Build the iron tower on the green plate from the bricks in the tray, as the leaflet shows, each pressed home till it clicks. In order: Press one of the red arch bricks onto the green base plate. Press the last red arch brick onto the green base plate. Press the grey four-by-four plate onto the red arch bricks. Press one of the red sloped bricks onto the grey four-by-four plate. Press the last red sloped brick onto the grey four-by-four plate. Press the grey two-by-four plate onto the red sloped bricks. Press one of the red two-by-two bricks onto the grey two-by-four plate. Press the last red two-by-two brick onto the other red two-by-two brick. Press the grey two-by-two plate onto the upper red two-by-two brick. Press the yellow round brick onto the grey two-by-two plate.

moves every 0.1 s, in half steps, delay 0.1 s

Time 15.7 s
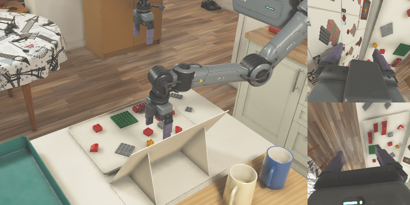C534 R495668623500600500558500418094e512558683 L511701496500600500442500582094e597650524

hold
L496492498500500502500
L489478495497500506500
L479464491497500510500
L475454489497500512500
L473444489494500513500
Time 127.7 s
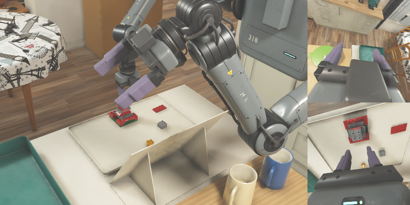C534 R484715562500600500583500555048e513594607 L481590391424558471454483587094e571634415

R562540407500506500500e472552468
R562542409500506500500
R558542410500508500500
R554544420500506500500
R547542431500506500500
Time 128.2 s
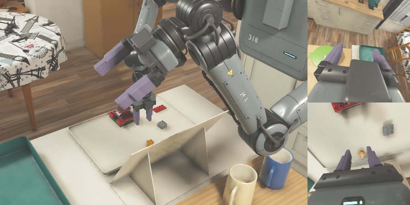C534 R500727537500600500587500550048e505610596 L481590390424558471454483587094e571634415

R535542450
R522540467500502500500
R510534485
R502524496
R500512500
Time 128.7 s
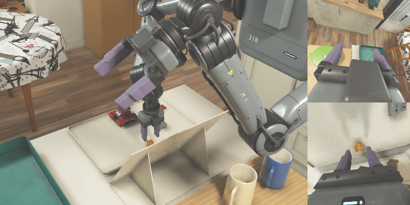C534 R505736529500600500588500548048e504620589 L481590390424558471454483587094e571634415

hold
hold
hold
R500508500
R500516500
R500524500
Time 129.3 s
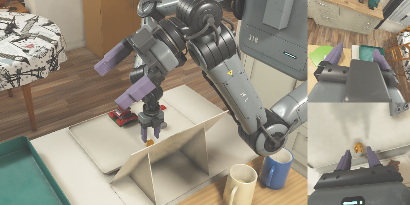C534 R505738529500600500588500548048e504622588 L481590391424558471454483587094e571634415

R500530500
R500528500
R500522500
R500516500
R500510500
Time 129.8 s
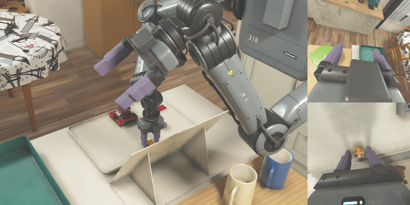C534 R505745529500600500588500548048e505625586 L481590390424558471454483587094e571634415

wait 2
R500500500
hold
R500500500500500500460
R500500500500500500460
R500500500500500500460
hold
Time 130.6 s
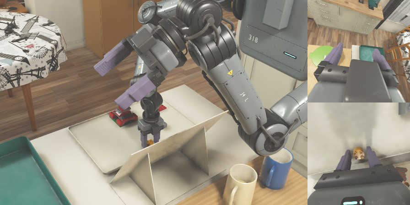C534 R505746529500600500588500548048e505626586 L481590391424558471454483587094e571634415

R500500500500500500465
hold
R500498500
R500486500
R498468504
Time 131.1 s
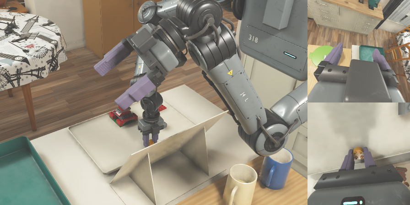C534 R506746529500600500588500548031e505626586 L481590390424558471454483587094e571634415

R488448519
R475434537500498500500
R460434560500494500500
R448440576500494500500
R443448588500494498500
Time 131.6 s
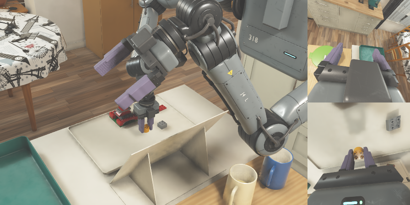C534 R499730539500600500587500550031e505614595 L481590390424558471454483587094e571634415

R440454589500492498500
R438458589500492500500
R440460589500492500500
R445466582500494500500
R451474572500496502500
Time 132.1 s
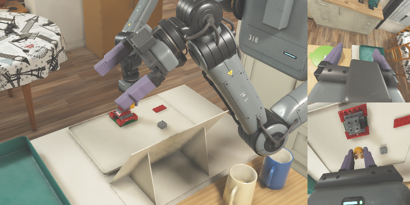C534 R483718564500600500583500556031e512596606 L481590391424558471454483587094e571634415

R460488560500496502500
R470502547500496500500
R485514526
R495518507
R500514500
